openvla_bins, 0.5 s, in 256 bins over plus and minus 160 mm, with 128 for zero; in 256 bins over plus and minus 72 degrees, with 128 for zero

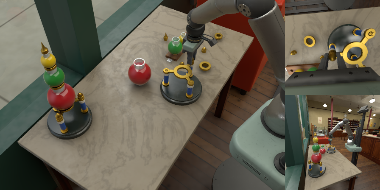R 220 -160 1358, 3 64 77, -55 65 -52, 24. Base. Camera 1085, -3 -64 -77

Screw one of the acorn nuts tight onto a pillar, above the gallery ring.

128 127 127 128 128 128 91 128 128 128
